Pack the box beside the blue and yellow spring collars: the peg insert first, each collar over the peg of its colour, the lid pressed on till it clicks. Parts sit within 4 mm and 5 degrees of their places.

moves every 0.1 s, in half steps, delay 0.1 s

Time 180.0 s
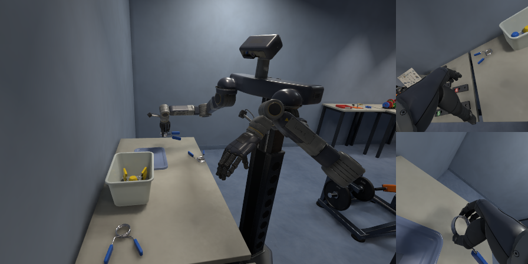C520 R443640612501600500485500599049t515515624i522577625m504579626r487573622l472573609e519592617 L537590407500600500587500549096t515512623i521394624m504394625r487393622l472396602e624579399

R493480398500470498500e465498484
R493482398500470498500e461496482
R493482398500470498500e457496478
R495480398500470498500e453494472
R493480400500470498500e451492468
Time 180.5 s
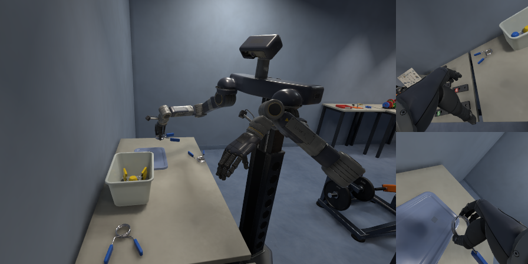C520 R441635581502600501454500589049t515515624i522577625m504579626r487573622l472573609e507591610 L537590407500600500587500549096t515512623i521394624m504394625r487393622l472396602e624579399

R493480400500470498500e448492464
R493480398500470498500e448492460
R493480398500470500500e448490454
R493482400500470500500e450486450
R495482400502470498500e450486446
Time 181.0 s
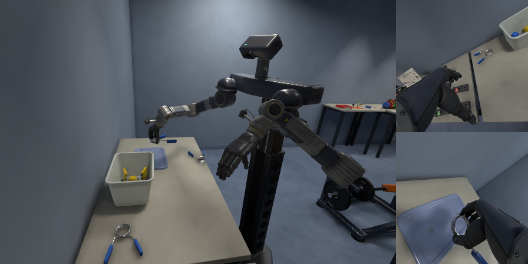C520 R438630555502600502432500574049t515515624i522577625m504579626r487573622l472573609e495589601 L537590407500600500587500549096t515512623i521394624m504394625r487393622l472396602e624579399

R495480400502470498500e451484442
R493480400500470500500e455484440
R493480400500470500500e459482438
R495482400500470500500e463482434
R493480398500470500500e465476432
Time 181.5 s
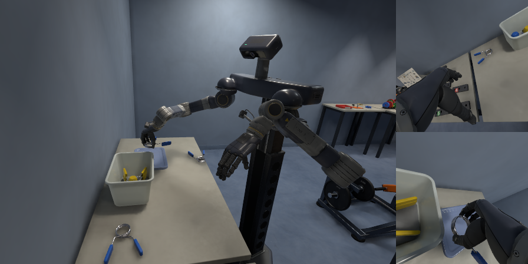C520 R436625524502600504413500549049t515515624i522577625m504579626r487573622l472573609e480584582 L537590407500600500587500549096t515512623i521394624m504394625r487393622l472396602e625579399

R493482400502470500500
R493480400502470500500
R493480400500470500500
R495480400500468500500t502538489m501485496e483474431
R495480400500468500500e487472429
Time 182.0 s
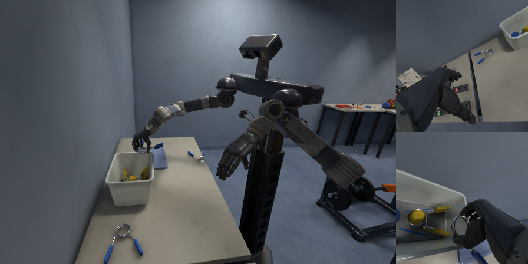C520 R434621498501600506403500524049t515515624i522577625m504579626r487573622l472573609e475579566 L537590407500600500587500549096t515512623i521394624m504394625r487393622l472396602e625579399

R494480402502470500500e493476426
R494482402502472500500e499478424
R494482406500472502500e503478428
R496482414500474502500e507482434
R495484430500478502500e507484444
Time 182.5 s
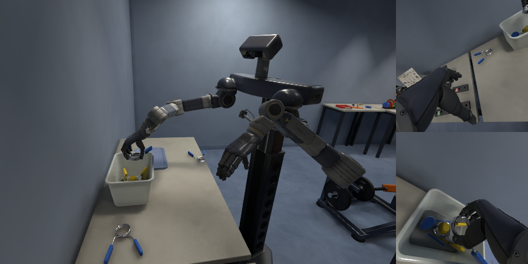C520 R432616470500600508400500495049t515515624i522577625m504579626r487573622l472573609e473572545 L537590407500600500587500549096t515512623i521394624m504394625r487393622l472396602e625579399

R496488446500482500500e508486456
R499492472500490500500
hold
hold
hold
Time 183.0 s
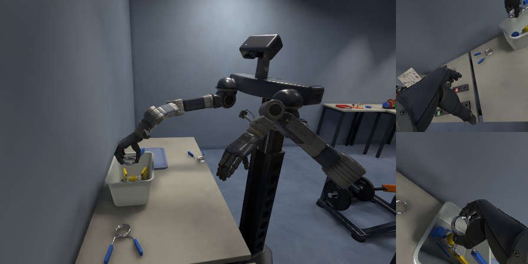C520 R431614457499600508402500482049t515515624i522577625m504579626r487573622l472573609e474569536 L537590406500600500587500549096t515512623i521394624m504394625r487393622l472396602e625579399

hold
hold
R500498504
R500498506
R500498506
hold
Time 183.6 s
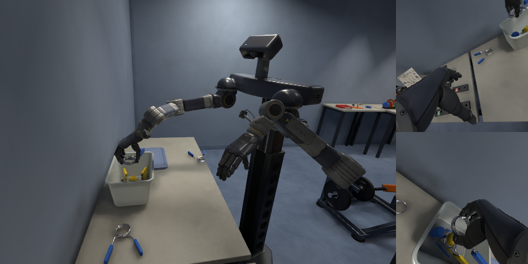C520 R431614457499600508402500482049t515515624i522577625m504579626r487573622l472573609e474570536 L537590407500600500587500549096t515512623i521394624m504394625r487393622l472396602e625579399

hold
R502530502496500500500t503538489i498480496
R504566502490502500500
R504588504490502498500e509548514
R502594504492502498500e512546509
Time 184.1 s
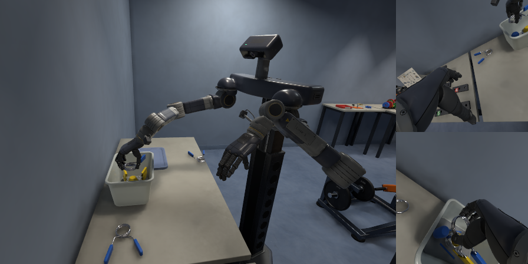C520 R431624457499600503402500483049t516515625i521577625m504579626r487573622l472573609e475574538 L537590407500600500587500549096t515512623i521394624m504394625r487393622l472396602e625579399

R502592504e516544501
R502584502e518538495
R502576502e516528491
R502570504e514524489
R502560502e516522489
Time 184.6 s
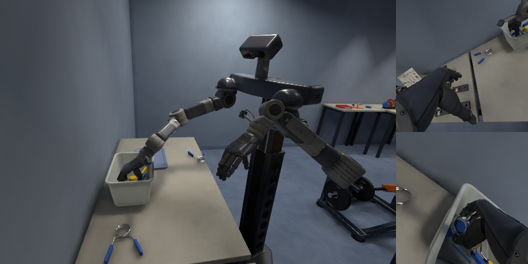C520 R431650457500600501401500483049t516515625i521577625m504579626r487573622l472573609e479587538 L537590407500600500587500549096t515512623i521394624m504394625r487393622l472396602e625579399

R502552502e515520487
R500542504e514516489
R502536502e512512489
R500528502e509508488
R500520504
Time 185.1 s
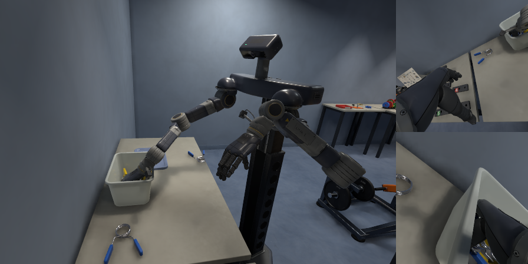C520 R431663457500600501401500483049t516515625i521578625m504579626r487573621l472573609e483591535 L537590407500600500587500549096t515512623i521394624m504394625r487393622l472396602e625579399

R502510504
hold
Rt501538489
R500498504498500500500
hold
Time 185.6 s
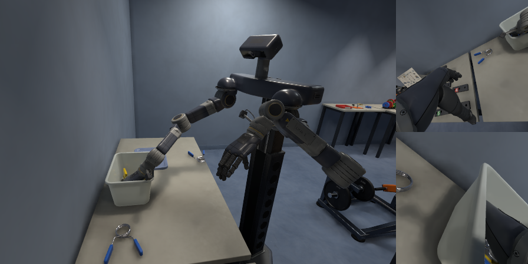C520 R431664457500600501401500483049t516515625i521578625m504579625r487573621l472573609e483592534 L537590407500600500587500549096t515512623i521394624m504394625r487393622l472396602e625579399

Rt500529493i499484497m501489497r500497500
Rt500510499i500495499m500496499r500499500
Rt500499500i500501500m500501500r500501500l500501500
Rt500498500i500502500m500502500r500502500l500503500
Rt500498500i500503500m500503500r500504500l500504500
Rt500497500i500504500m500504500r500505500l500505500
Rt499489499i500511500m500511500r500514500l501512500
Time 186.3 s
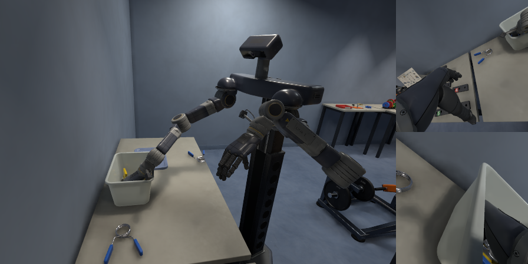C520 R431664457500600500401500483054t516511625i521580625m504582625r487575622l472576609e483592535 L537590407500600500587500549096t515512623i521394624m504394625r487393622l472396602e625579399

Rt499487499i500513500m500513500r500516500l501515499
Rt499491500m500508500r500514500
Ri500504500l500505498
Rl499504499
Rt500501500
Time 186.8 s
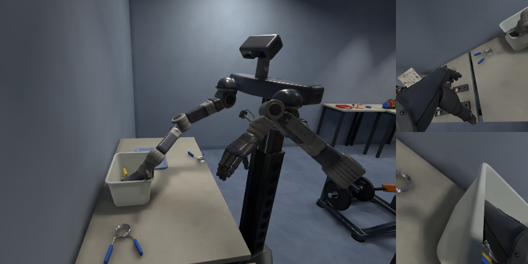C520 R431664457500600500401500483080t515499624i521594626m504594626r487594622l473592608e483592535 L537590407500600500587500549096t515512623i521394624m504394625r487393622l472396602e625579399

Rl500501500
Rl500501500
hold
R502498502
R502496502
hold
R500492502
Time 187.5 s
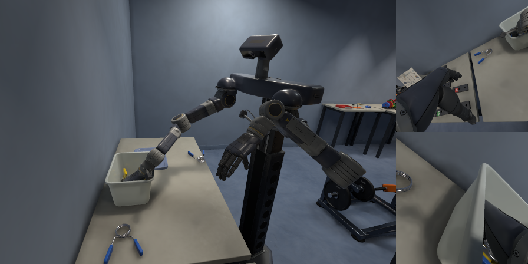C520 R431664457500600500401500483079t515500624i521594626m504594626r487594622l472595607e483592535 L537590407500600500587500549096t515512623i521394624m504394625r487393622l472396602e625579399

R500472502
R500448504
R502430504
R502418504e481466513
R502412502e480460509
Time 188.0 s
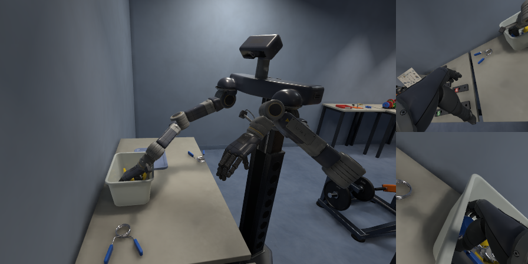C520 R431654457499600500401499483079t515500624i521594626m504594626r487594622l472595607e481589537 L537590407500600500587500549096t515512623i521394624m504394625r487393622l472396602e625579399

R500410502e482462507
R502412502e484462505
R502414502
R502422502
R502438504
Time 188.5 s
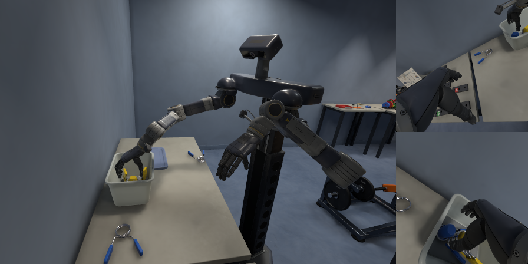C520 R431627457499600500401499483079t515500624i521594626m504594626r487594622l472595607e475577540 L537590407500600500587500549096t515512623i521394624m504394625r487393622l472396602e625579399

R500464504
hold
hold
hold
B497499497
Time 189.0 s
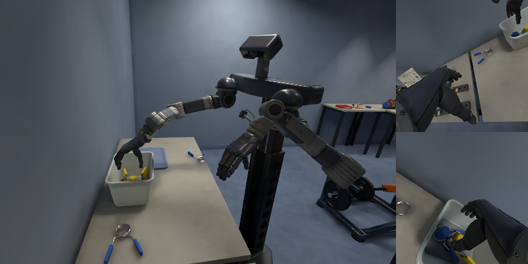C520 R431621457500600500401500483079t515500624i521594626m504594626r487594622l472595607e475575540 L537590407500600500587500549096t515512623i521394624m504394625r487393622l472396602e625579399

B486499488
B472499476
R508492510 B459499464
B449499456
B443499451
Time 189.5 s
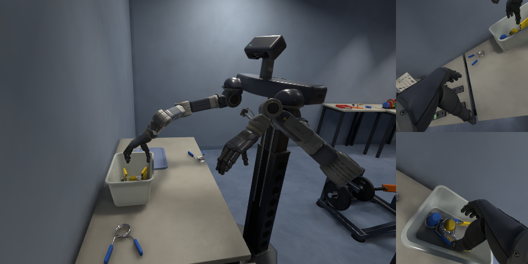C520 R438621478500600500400500492079t515500624i521594626m504594626r487594622l472595607e486575554 L539590418500600501591500541096t515512623i521394624m504394625r487393622l472396602e626579402

B442499450
B445500452
B452500457
B462499466
B474499477
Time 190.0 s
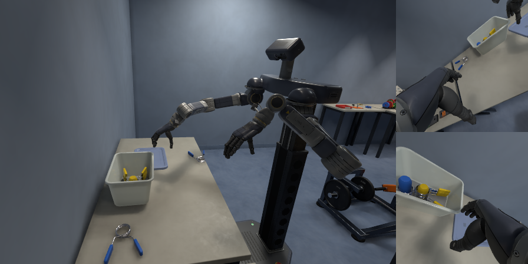C520 R462621522499600500401499511079t515500624i521594626m504594626r487594622l472595607e526575588 L550590444500600500597500523096t515512623i521394624m504394625r487393622l472396602e631579412

B488500489
hold
hold
hold
hold
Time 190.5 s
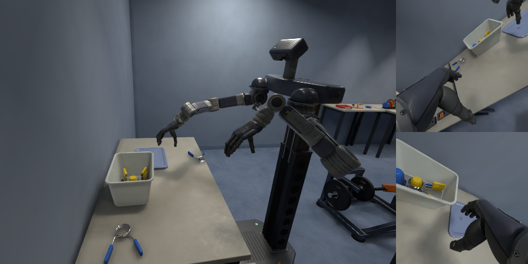C520 R463622525500600500401500513079t515500624i521594626m504594626r487594622l472595607e530575591 L549591445500600500598500521096t515512623i521394624m504394625r487393622l472396602e631579413

hold
hold
hold
hold
hold
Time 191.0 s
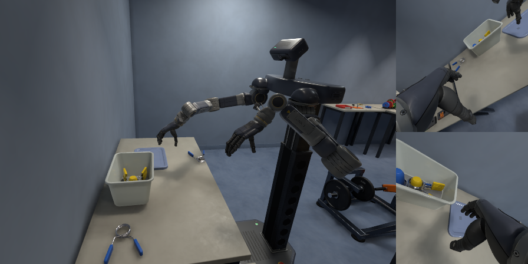C520 R465621525499600500401499513079t515500624i521594626m504594626r487594622l472595607e530575591 L551590446500600500598500521096t515512623i521394624m504394625r487393622l472396602e632579413

R523512521500496500500
R548524540500490500500
R562532553500486500500
R569536559500484500500e532534583
R571540561500484500500e540532584
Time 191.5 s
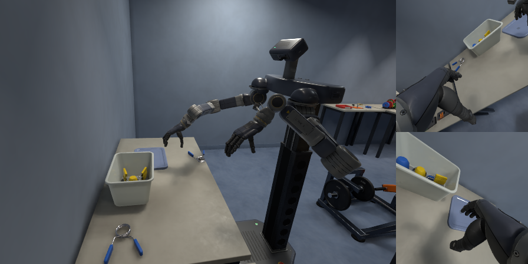C520 R475627534499600500400499505079t515500624i521594626m504594626r487594622l472595607e533581603 L551590446500600500598500521096t515512623i521394624m504394625r487393622l472396602e632579413

R571540559500484498500e546532580
R571540557500484498500e551532574
R571540559500484498500e559530573
R569540561500484498500e565526571
R569540559500484500500e571520569
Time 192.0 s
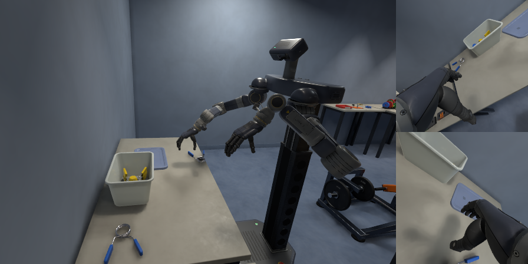C520 R494638550500600500401500489079t515500624i521594626m504594626r487594622l472595607e547589625 L551590446500600500598500521096t515512623i521394624m504394625r487393622l472396602e632579413

R569542559500486500500e575514565
R569546557500486498500e579508558
R562548551500486498500e574504551
R554546544500488500500e566500541
R542544532500492500500
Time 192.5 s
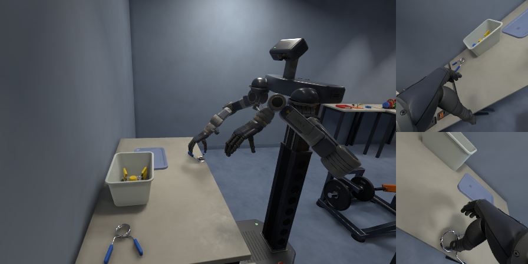C520 R513652566499600500403499475079t515500624i521594626m504594626r487594622l472595607e572593645 L551590446500600500598500521096t515512623i521394624m504394625r487393622l472396602e632579413

R527538521500494498500
R513522511
hold
hold
hold
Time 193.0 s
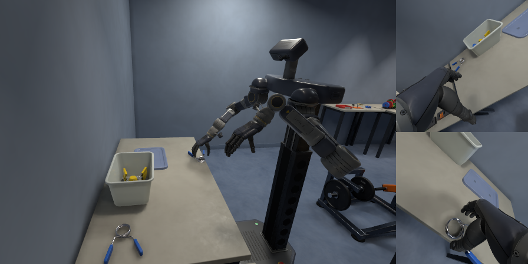C520 R517657569500600500404500472079t515500624i521594626m504594626r487594622l472595607e577594647 L551590446500600500598500521096t515512623i521394624m504394625r487393622l472396602e632579413

R502500502
hold
R502510500t500505500i500496500m500495500r500495500l500495502
R502530498
R502540498500500502500t500505500i500496500m500495500r500495500l500495502
R502536500t500505500i500496500m500495500r500495500l500495501
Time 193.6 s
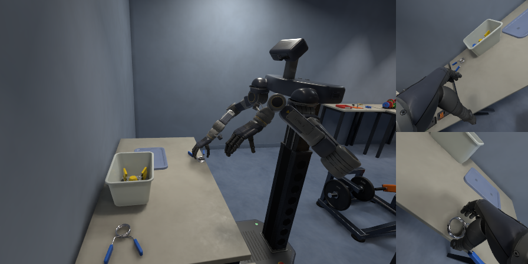C520 R517662569500600500404500472071t515504624i521590626m504590626r487590622l472591609e578595646 L551590446500600500598500521096t515512623i521394624m504394625r487393622l472396602e632579413

R502524500t500505500i500496500m500495500r500495500
Rt500505500i500496500m500495500r500495500l500497500
Rt500505500i500496500m500495500r500495500l500497499
Rt500504500i500496500m500495500r500495500l500496500
Rt500504500i500496500m500495500r500495500l500496500
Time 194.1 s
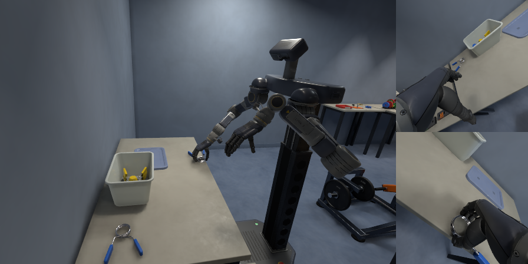C520 R517666568499600500404499472057t515511624i521584626m504582626r487582622l472584609e579598644 L551590446500600500598500521096t515512623i521394624m504394625r487393622l472396602e632579413

Rt500504500i500495500m500495500r500495500l500495500
Rt500499500i500495500m500500499r500495500
Ri500495500r500495500l500496500
Ri500498500r500495500l500495500
Rt501515498i500494499m500495499r500499500l500498500
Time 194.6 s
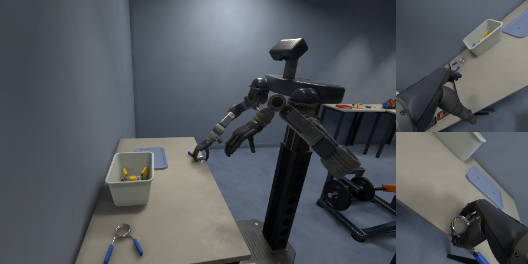C520 R517666568499600500404499472054t515510624i521578626m504581625r487574622l472577609e579598644 L551590446500600500598500521096t515512623i521394624m504394625r487393622l472396602e632579413

Rt502530495i499488498m500491499
Rt503539490i499482496m500489498
Ri499481496
Rt502537489i500478495m501486497r501494499l500498500
Rt502536490
Rm501485497
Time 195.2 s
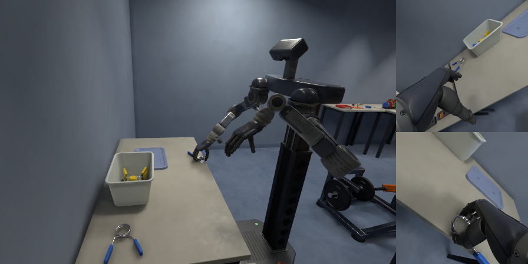C520 R517666568499600500404499472049t516515624i522578625m504580625r487573622l472574609e579598644 L551590446500600500598500521096t515512623i521394624m504394625r487393622l472396602e632579413

hold
hold
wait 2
R502488502
R502468502
R494448498502502500500
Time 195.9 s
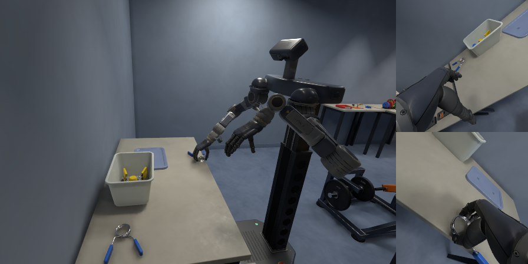C520 R517664569500600500404500472049t516515624i522578625m504579625r487573622l472574609e579598645 L551590446500600500598500521096t515512623i521394624m504394625r487393622l472396602e632579413

R480432493502506500500e462476498
R463422490504512502500t500537489i498480496r500495499e447478488
R451418488506516502500e437480477
R445418484506518502500e429478469
R441420485506520502500e424474463
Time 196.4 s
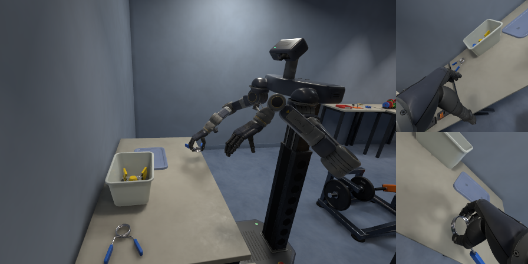C520 R506642566499600504401500484048t516515624i522577625m504579625r487573622l472574609e564591641 L551590446500600500598500521096t515512623i521394624m504394625r487393622l472396602e632579413

R439420483506520502500e424468457
R439420483506520502500e426462453
R441424485506520500500e432458453
R443428485506518500500e440456453
R451438486506516502500e452460458
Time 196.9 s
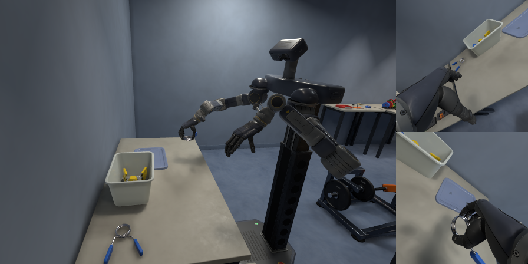C520 R490623562500600508400500501048t516515624i522577625m503579625r487573622l472574609e548583631 L551590446500600500598500521096t515512623i521394624m504394625r487393622l472396602e632579413

R461450490504512502500e464468464
R476468495502508500500e477478475
R492484500502504502500
hold
Rt499537489r502494499
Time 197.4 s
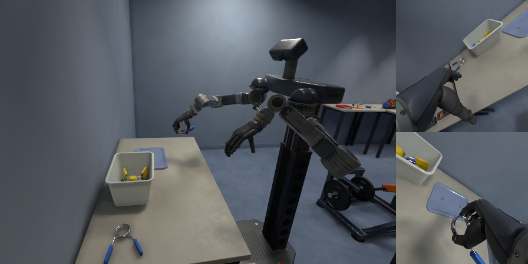C520 R482614559501599511400500510048t516515624i522577625m503579625r487573622l472574609e540576623 L551590446500600500598500521096t515512623i521394624m504394625r487393622l472396602e632579413

R502500502
hold
hold
R502500500
hold
R502498500
